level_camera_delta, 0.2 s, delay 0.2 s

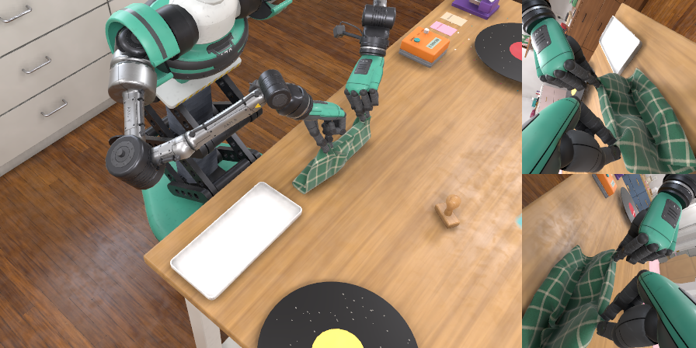R 153 846 798, 28 92 -27, 77 -4 64, 0, tips 14 38 126, 17 51 126, 6 45 65, -10 42 57, -22 41 52. L 247 850 899, 28 93 -25, 61 3 79, 0, tips 14 -39 126, 16 -53 126, 6 -45 65, -10 -41 58, -22 -41 52. Base. Camera 1773, 0 77 64, 100 0 0

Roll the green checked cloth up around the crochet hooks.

R441539557491499491500t501512496i501491498m500500500r500500500l501499501 L440539557492500491500t501488497i501511497m500500500r500499499l500500500 B500500500
